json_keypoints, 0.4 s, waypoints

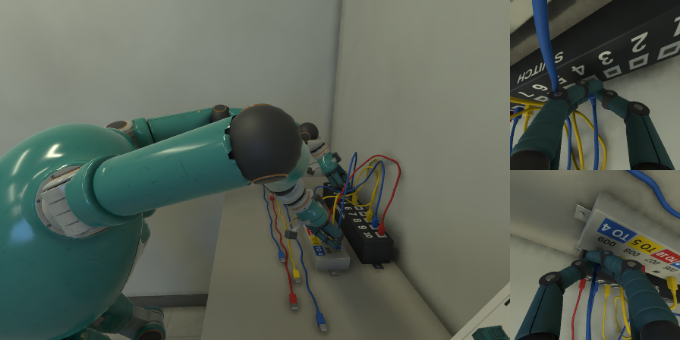R 605 -199 68, 63 -8 -77, -15 96 -22, 0, tips 0 -8 144, 12 -4 141, -12 14 147. L 788 12 99, 53 -30 -79, 67 71 18, 0, tips 0 6 143, 12 3 142, -12 -15 148. Base. Camera 226 -723 479, 29 90 -33, 95 -31 -1
{"right": {"points": [529.1, -189.9, 161.3, 606.1, -209.0, 70.7, 603.0, -189.7, 66.3], "thumb": [0.0, -8.5, 143.8], "index": [11.5, -3.8, 141.4], "middle": [-11.5, 13.9, 146.8]}, "left": {"points": [723.8, 47.5, 194.6, 794.4, 19.0, 101.3, 780.9, 4.7, 97.6], "thumb": [0.0, 6.4, 143.4], "index": [11.5, 3.3, 141.5], "middle": [-11.5, -15.4, 148.1]}, "base": [0.0, 0.0, 0.000]}

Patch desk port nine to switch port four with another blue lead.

{"right": {"points": [530.4, -191.0, 153.4, 607.1, -210.2, 62.5, 604.0, -190.9, 58.1], "thumb": [0.0, 18.5, 127.8], "index": [11.5, -16.8, 133.5], "middle": [-11.5, -18.1, 128.8]}, "left": {"points": [725.4, 47.7, 187.7, 795.6, 19.6, 94.0, 782.1, 5.3, 90.3], "thumb": [0.0, -22.3, 123.6], "index": [11.5, 16.8, 133.3], "middle": [-11.5, 17.6, 131.1]}}
